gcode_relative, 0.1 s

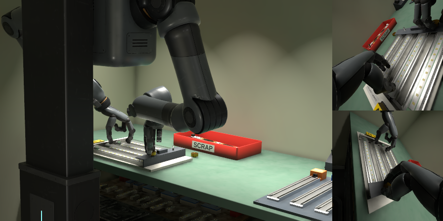R 314 63 921, 1 1 -100, 69 72 2, 17, tips 20 31 123, 25 60 124, 6 68 126, -14 43 56. L 375 275 913, 1 -2 -100, -86 51 -1, 49, tips 17 -15 123, 26 -79 125, 6 -80 124, -13 -40 67. Base. Camera -890 -1034 1331, 75 64 -16, 65 -76 2

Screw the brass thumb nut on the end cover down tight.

T1 G91 G1 X0.0 Y0.0 Z0.0 A0.0 B0.0 C0.0 S19.9
T1 M100 (thumb) 0.1 -1.4 0.1
T2 G91 G1 X0.0 Y0.0 Z0.0 A0.0 B0.0 C0.0 S55.1
